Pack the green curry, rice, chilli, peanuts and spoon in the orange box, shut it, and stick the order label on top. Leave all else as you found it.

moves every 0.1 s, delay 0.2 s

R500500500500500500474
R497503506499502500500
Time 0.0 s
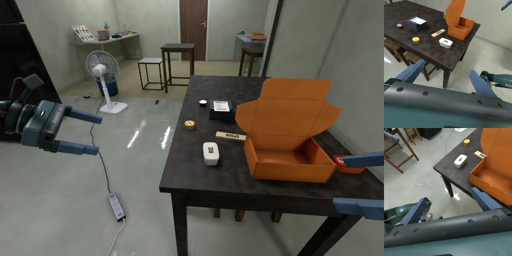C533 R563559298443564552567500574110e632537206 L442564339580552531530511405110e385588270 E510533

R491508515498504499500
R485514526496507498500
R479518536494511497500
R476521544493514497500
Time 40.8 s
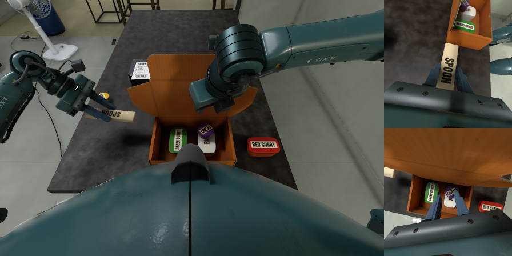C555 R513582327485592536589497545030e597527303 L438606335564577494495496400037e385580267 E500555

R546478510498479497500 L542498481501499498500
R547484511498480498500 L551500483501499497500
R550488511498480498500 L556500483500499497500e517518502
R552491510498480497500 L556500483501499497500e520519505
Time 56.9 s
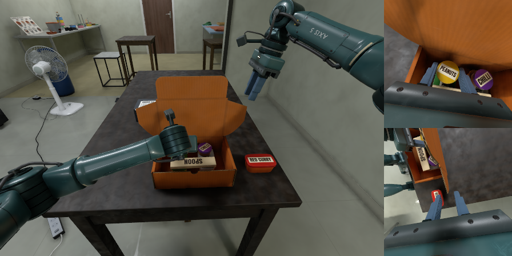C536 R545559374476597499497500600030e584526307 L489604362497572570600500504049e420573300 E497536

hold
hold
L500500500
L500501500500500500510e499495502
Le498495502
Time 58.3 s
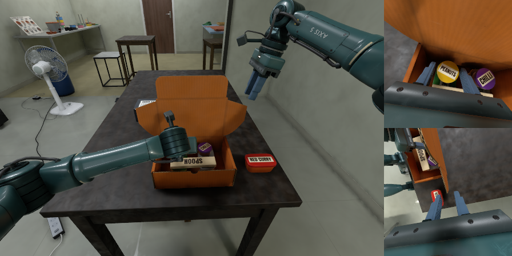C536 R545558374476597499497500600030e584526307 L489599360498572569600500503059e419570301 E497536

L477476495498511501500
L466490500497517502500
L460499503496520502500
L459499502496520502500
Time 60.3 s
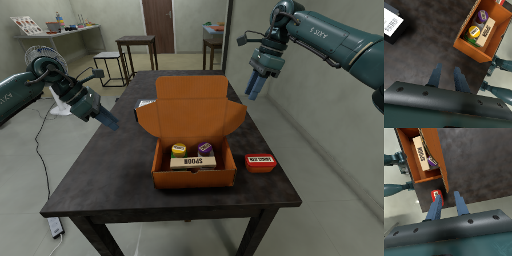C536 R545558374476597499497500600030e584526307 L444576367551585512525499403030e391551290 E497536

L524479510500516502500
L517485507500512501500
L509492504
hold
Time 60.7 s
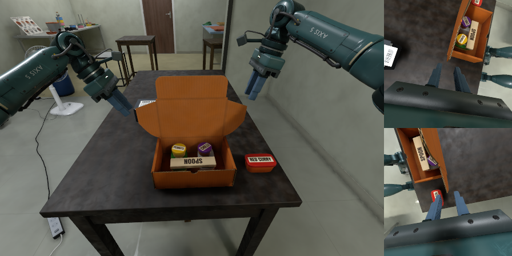C536 R545558374476597499497500600030e584526307 L453568370550587501504499400030e405544300 E497536

hold
hold
hold
R499504499 L501503500
R498508499 L503507500
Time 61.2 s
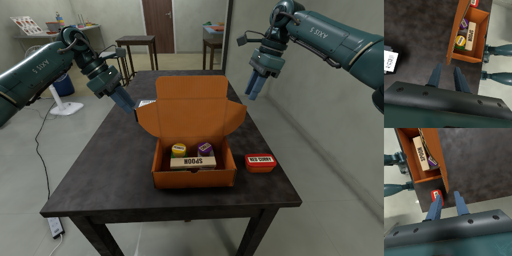C536 R545558374476597499497500600030e584526307 L453568370550587501504500400030e406543301 E497536

R496513499500500501500 L507512500500501500500
R495517499 L509516501
R495520499 L510518501
R495520500 L510518501
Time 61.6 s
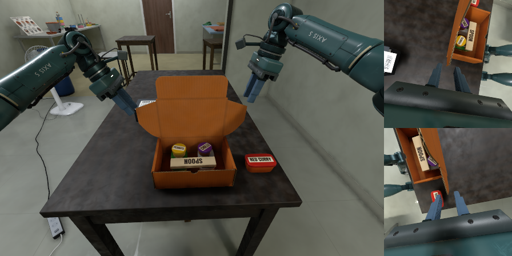C536 R544563374475597499497500600030e586528307 L455573370550587501503500400030e407545301 E497536

R496517499 L509514500
R497511500 L506510500
R499506500 L503505500
R499502500
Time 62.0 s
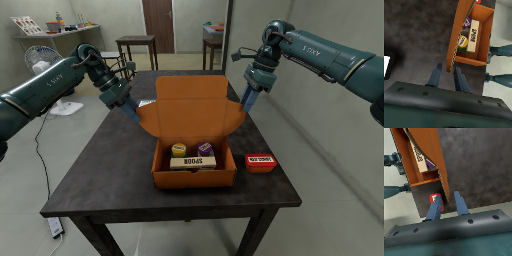C536 R542570373475597499497500600030e587532307 L459579371550587501503500400030e407548301 E497536

hold
R500499500500499500470 L500500500500500500470
hold
R500500500500500500500
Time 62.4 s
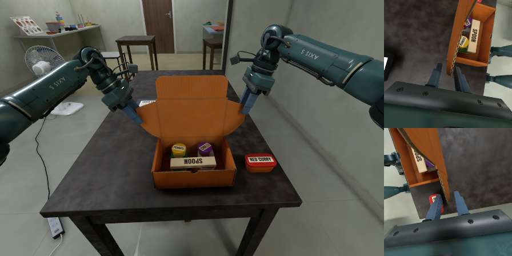C536 R542570373475597499497500600030e587532307 L459579371550587501503500400030e408549301 E497536

hold
hold
hold
hold
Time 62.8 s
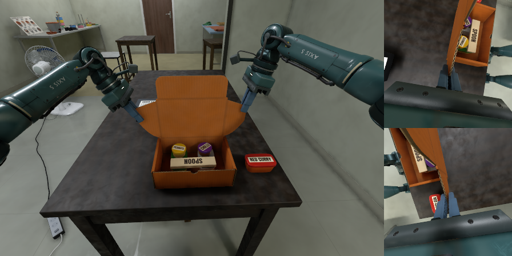C536 R542570373475597499496500600003e587532307 L459579371550587501503499400003e408549301 E497536

hold
hold
hold
R500500501
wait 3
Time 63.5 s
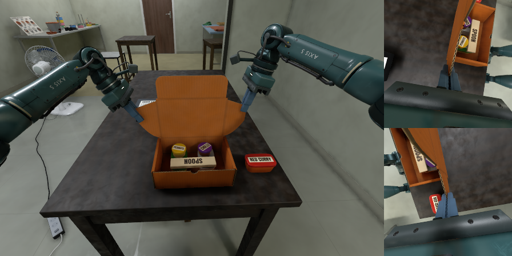C536 R542570374475597498496501600002e586532307 L459579371550587501503499400002e408549301 E497536

R500500499500504500500 L500500498501496500500
R500500497500509500500 L501500496501491500500
R500500494500514500500 L501499494501486500500
R499500492500517500500 L502499492500483500500
R498500490500520500500 L502499491500481500500
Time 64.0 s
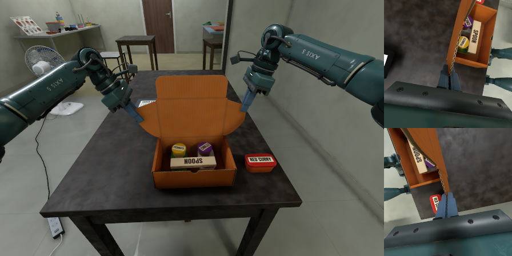C536 R542570373475597501504500600002e590532306 L459579369550587506511500401002e403550299 E497536

R498500490500520500500 L503499491500480500500e481498487
R497500491500520500500 L504499492500480500500e484498488
R496500491499520500500 L504499492500481500500
R495500491499520500500 L505499492500481499500
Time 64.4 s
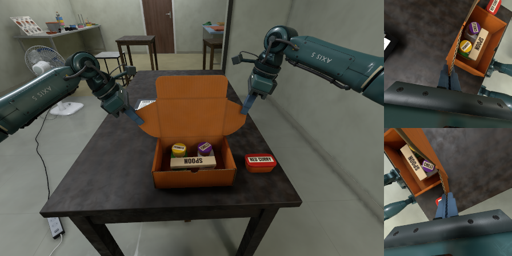C536 R541570369476597508531500595002e596532302 L460579366546587519538500408002e396550294 E497536

R495500491499520499500 L505499492500480499500
R495500492499520500500e504493496 L506499493500480500500
R495500492499520500500 L507499494500481500500
R493500493499520499500 L507499494500480500500
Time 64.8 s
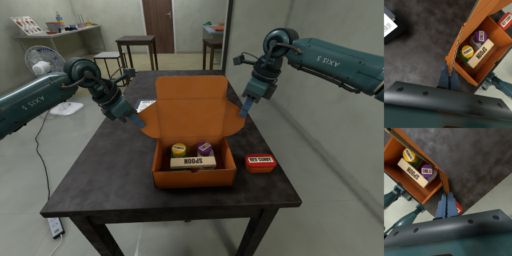C536 R539571365479597514557500582002e599530300 L462580362539587531562500422002e392550291 E497536

R493500493499519499500 L507499494500480499500
R492500493500519500500 L508499495501480500500
R492500494500520500500 L509499495501481500500
R491499495499520500500 L509499496500481500500
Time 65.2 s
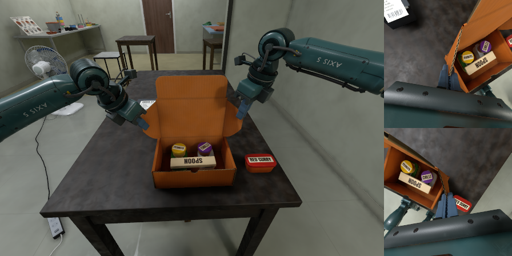C536 R536571362485597519580500561002e599528300 L465580359527587542584500445002e393549292 E497536

R491499495499519500500 L509499496500481499500
R491500496500519500500 L509499497500481499500
R491500496500520500500 L510499497500480500500
R490500497499520500500 L510499498500480500500
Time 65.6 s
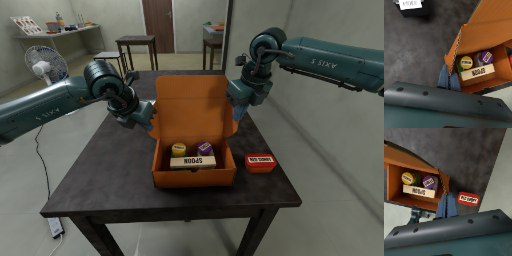C536 R533571360490597522592500539002e596526301 L468579358516587547595500468002e398548295 E497536

R491500498500519500500 L510499498501481499500
R491500497501518500500 L509500498502482499500
R492502496503516500500 L508501498504484499500
R495505492508510501500 L506504495509490500500
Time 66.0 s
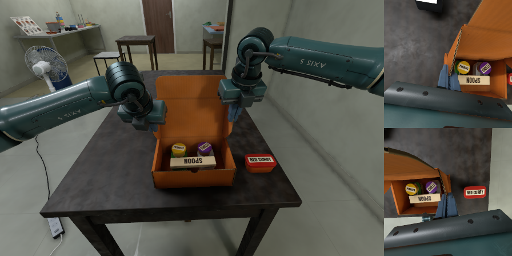C536 R529571359498597525600500509002e592524303 L473579357501587550600500498002e405548300 E497536

R498508488513504501500 L503507492514496500500
R500510485516501501500e518498489 L501509490517499500500
R500511486517501501500e516500490 L501510491517500501500
R501512486516500500500 L500510491517501501500
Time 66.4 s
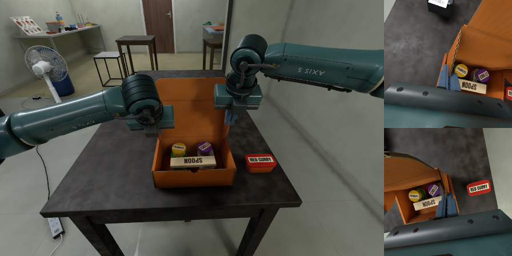C536 R528574355499591541600501499002e596524300 L474582354495577564600499508002e405550300 E497536

R501513487516498500500 L500510492516502501500e492508494
R502514488515496499500 L499511493516503502500
R503513490514495498500 L498510494515504503500
R502511492511496498500 L499508495512504503500e495493498
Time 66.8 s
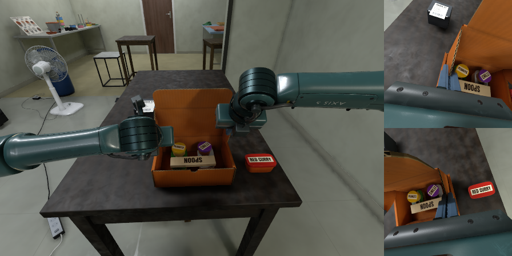C536 R528578350498580560600501501002e602526297 L474586351496561579600499506002e402555297 E497536

R501508494508497499500 L499505496509504503500e498478502
R501504497504498499500 L499502498e501479503
hold
hold
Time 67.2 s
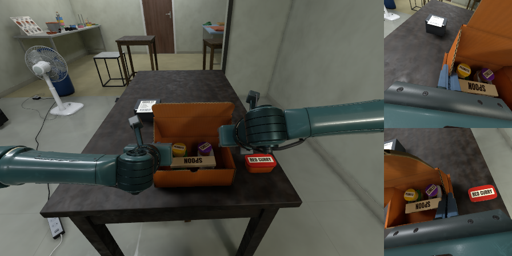C536 R529582347496570571600499506002e604529296 L473589349499548588600502500002e400550297 E497536

L501499500501500500500
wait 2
R499500501500500500512
hold
R499500502
R499498501
R500490492
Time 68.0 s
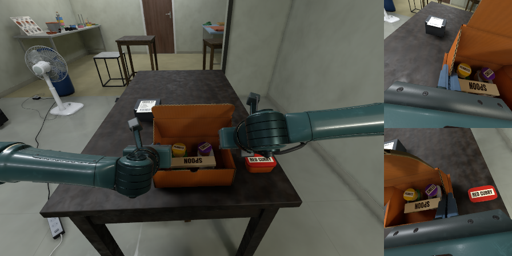C536 R529582347496570571600499506002e604529296 L473590349499548588600502501002e400550297 E497536

R502480483500499500540
R510478484500495500540
R519483491499489500540
R526488499498484500540
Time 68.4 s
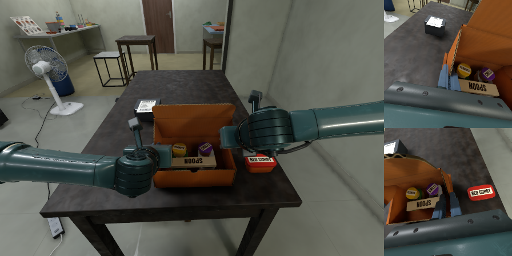C536 R531576342494570571600499509025e608527293 L474589349499548588600501500002e400549297 E497536

R528488505498481499540e537505456
R525486512499480499537
R519482519499479500500
R511477526499480500500
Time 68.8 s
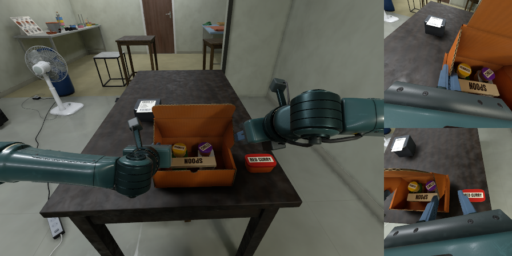C536 R541571344478572566594498534061e622529276 L473590349499548588600501500002e400549297 E497536

R504472532499480500500
R499471535499480499500
R496471535498479499500
R490474530498479499500
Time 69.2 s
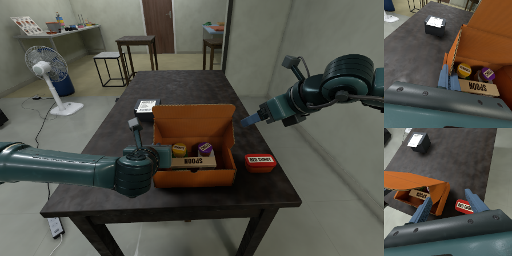C536 R544560356460573555581499559080e622528276 L473590349499548588600501500002e400549297 E497536

R482478523499480500500
R470484514499480500500
R460489506499479500500
R451494499499479499500e469494527
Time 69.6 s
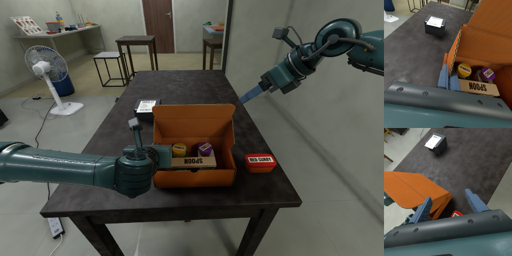C536 R536550366446575539560501580080e612526287 L473590349499548587600501500002e400549297 E497536

R446498494499480499500e466495527
R443499491499480500500e463498527
R442499491499480500500e459499526
R444499491499480500500
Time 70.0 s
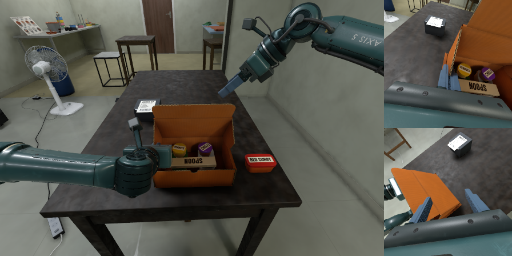C536 R518549365439576523537502593080e598524299 L473590349499548588600501500002e400549297 E497536

R444499490499480500500
R447501489498481500500
R454503486499484500500
R473511479499490500500
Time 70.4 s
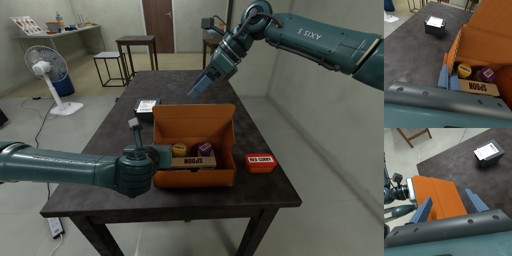C536 R492549361435576500505505600080e579524308 L473590349499548587600502500002e400549297 E497536

R492519474
R506526476500500499500
R512531481500500498500
R522531491499500497500 L499499501
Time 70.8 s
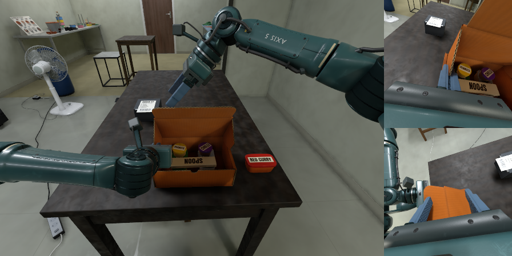C536 R485553353435576494497505600080e579527309 L473590349499548588600502500002e400550297 E497536

R531527499e523508493
R536523503497500499500
R537521506495500501500
R536520508493500503500
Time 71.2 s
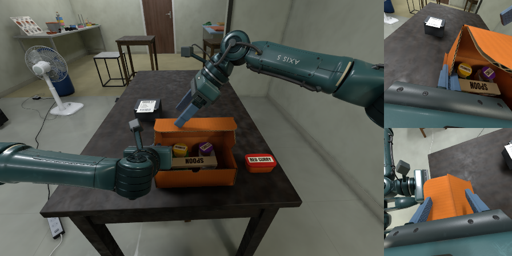C536 R493564349437577493497507600080e588531306 L474590349500548588600502499002e400550297 E497536

R534519509492500505500
R529517510490502508500
R523517511488503511500
R517517513486504512500
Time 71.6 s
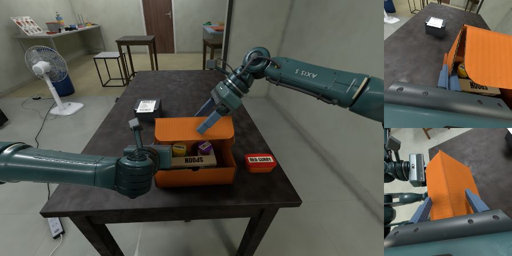C536 R508571352430569483497520598081e595540304 L473590349499548588600502500002e400549297 E497536

R511516513486504511500
R506513511488504509500
R504513509491503506500
R503510505494502502500
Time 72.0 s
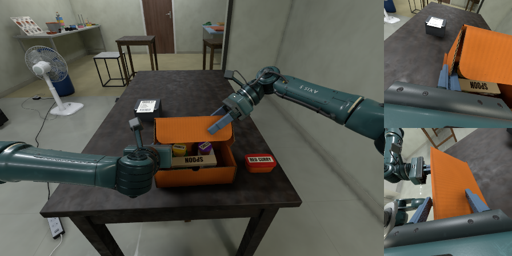C536 R512575356419554476496536593081e594549304 L473590349498548588600503501002e401549297 E497536

R502507502497501500500
hold
hold
R502505501
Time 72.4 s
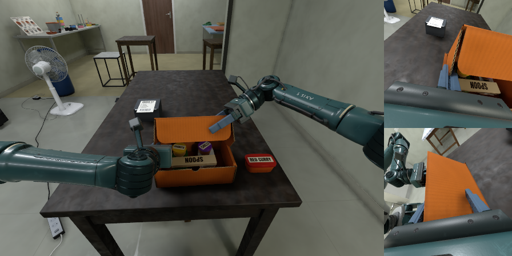C536 R512577358416548474496542591081e593551305 L473590349498548588600503501002e400549297 E497536

R502505502499499498500 L500499500501500499512
R503504502499498498500 L501499501
R504503502499497499500 L501500501500500499500
L502501502500499499500
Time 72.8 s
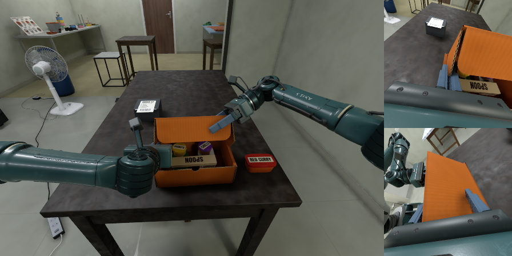C536 R513577358417549472495542590081e592550306 L473589349498547588600502501014e401549297 E497536

L502501501500498500500
L503503491500498500500
L501506480e502497502
L493506476497499499500e494494497
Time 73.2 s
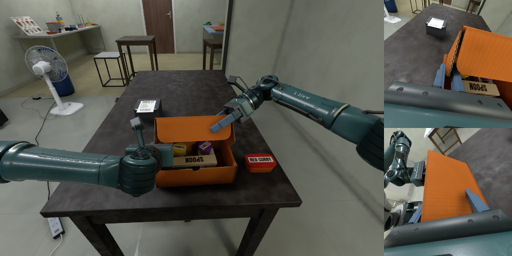C536 R513577358417548471493542590081e590551306 L474589349496548588600502503014e402550298 E497536

L482502480494499499500e484490490
L465499486488499499500
L454495492484500499500
L459490495485505500500
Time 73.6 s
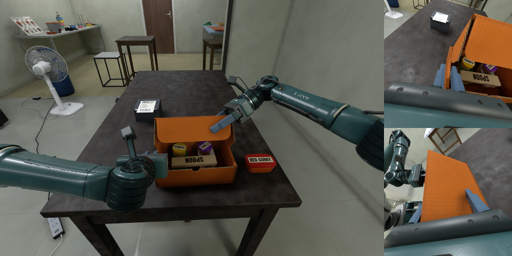C536 R513577358417548471493542590081e590551306 L466591340496555583600501504014e395547293 E497536

L472486497487511501500
L481483498489515501500
R502503501501500499500 L484482499489517501500
R502506498505500499500 L485483499490517502500
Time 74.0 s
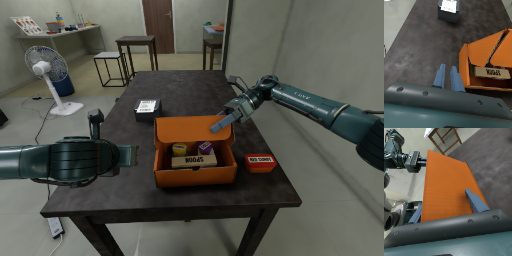C536 R513577358417548471493543590081e590551306 L453585339505570571600501491014e379540277 E497536

R503510495511501500500 L485486502492517503536
R503514491515501500500 L484493510495517505500
R503517490518500500500 L484502519497516507500e497495494
R503519490519500500500 L483512531501515510500
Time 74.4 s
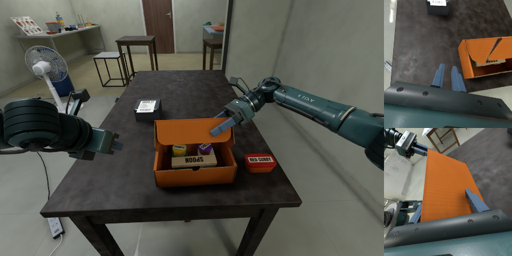C536 R513580356416551480493526596081e596552303 L446580341519579559593504464031e373536267 E497536

R503520491519500500500 L483519539504515511500
R503520492519500500500 L482525545506515512500
R503521493518500500500 L483526545507514513500
R502520494517500500500e514504487 L485524541507512512500
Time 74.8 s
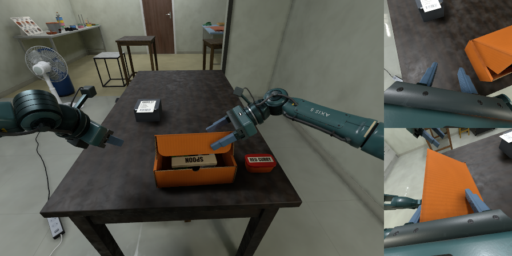C536 R513586352415553494493501600081e605555296 L440586355520579559584517448050e375537271 E497536

R502520495516500499500e512504488 L488520535506511510500
R502517497512501499500 L491514526505508507500
R502513498508501499500 L494510517503505505500
R502509499 L497506509
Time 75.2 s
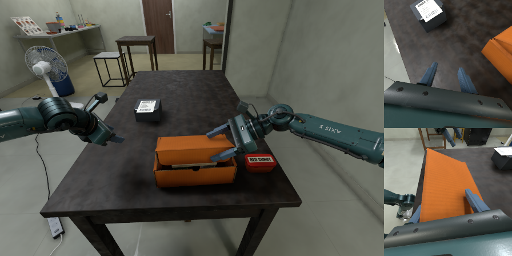C536 R513591350415552507494476597081e611557290 L435594370519576562571533438050e379540277 E497536

R502506500500500499500
R502505500
L500500500
R502504500497500498500 L500500501500501501500
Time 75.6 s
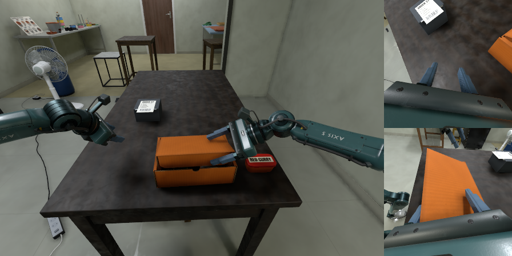C536 R513593350414551510494472596081e611558289 L434596372519576563569535437050e380541278 E497536

R502504500494500498500 L501500506502501503500
R502503501491500498500 L503499512504502505500
R502502500486500498500 L505499520505504509500
R503502499483501498500 L506498527507505513500e517496520
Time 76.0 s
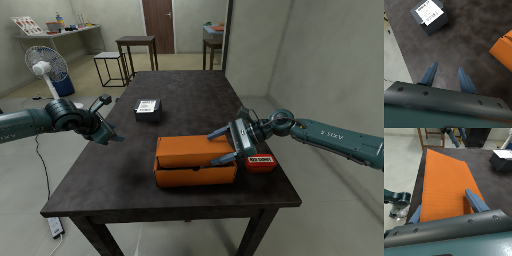C536 R513592350415552507493476597081e611558290 L434596374517574565567540437050e381541280 E497536

R503504496481501498500 L508498530508506515500e520496522
R503508493481500497508 L508497530508506515500e519498519
R503511491483500497500 L508498529508506515500e520501519
R503511493486500497520 L508497530509506515500e520500517
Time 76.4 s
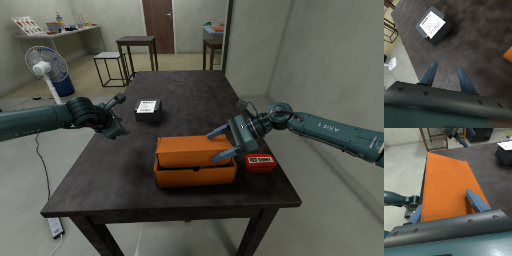C536 R514591349415553497493495600090e609557293 L437595386508570571552558437050e389540288 E497536

R502511494489500497500 L508497530509506515500
R501510496 L508496529508506514500
R501509497 L508496529508506514500
R501510498 L508497529508506515500
